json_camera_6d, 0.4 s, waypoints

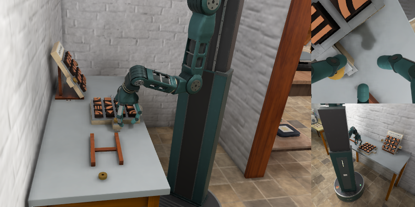R -131 74 1251, -9 91 40, 60 38 -71, 50, tips 0 -36 153, 28 16 153, -28 16 153. Base. Camera 637, 9 -91 -41
{"arm": {"position": [-0.131, 0.074, 1.251], "rotation": [0.797, -0.175, 0.579, 0.597, 0.377, -0.708], "gripper": 0.050, "thumb": [0.000, -0.036, 0.153], "index": [0.028, 0.016, 0.153], "middle": [-0.028, 0.016, 0.153]}, "base": [0.000, 0.000, 0.000]}

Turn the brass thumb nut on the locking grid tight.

{"arm": {"position": [-0.158, 0.085, 1.224], "rotation": [0.796, -0.177, 0.578, 0.598, 0.375, -0.709], "gripper": 0.046, "thumb": [0.000, -0.028, 0.152], "index": [0.027, 0.016, 0.153], "middle": [-0.028, 0.016, 0.153]}, "base": [0.000, 0.000, 0.000]}
